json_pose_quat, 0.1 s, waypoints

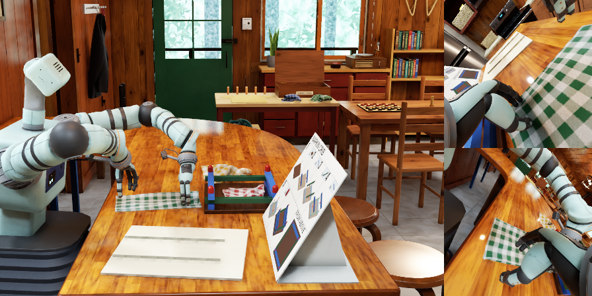R 351 -46 1073, -4 1 -100, 31 95 0, 54, tips 13 6 104, 17 73 105, 4 73 105. L 525 35 1017, 0 2 -100, -13 99 2, 34, tips 13 -16 105, 18 -63 105, 3 -63 105. Base. Camera 695 -1695 1626, -3 97 -24, 100 3 0
{"right": {"position": [0.351, -0.046, 1.073], "rotation": [0.019, -0.157, -0.987, -0.004], "gripper": 0.054, "thumb": [0.013, 0.006, 0.104], "index": [0.017, 0.073, 0.105], "middle": [0.004, 0.073, 0.105]}, "left": {"position": [0.525, 0.035, 1.017], "rotation": [0.000, 0.067, -0.998, -0.008], "gripper": 0.034, "thumb": [0.013, -0.016, 0.105], "index": [0.018, -0.063, 0.105], "middle": [0.003, -0.063, 0.105]}, "base": [0.000, 0.000, 0.000]}

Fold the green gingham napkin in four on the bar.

{"right": {"position": [0.352, -0.046, 1.072], "rotation": [0.018, -0.155, -0.988, -0.004], "index": [0.017, 0.072, 0.105]}, "left": {"rotation": [0.001, 0.067, -0.998, 0.000], "middle": [0.003, -0.064, 0.105]}}
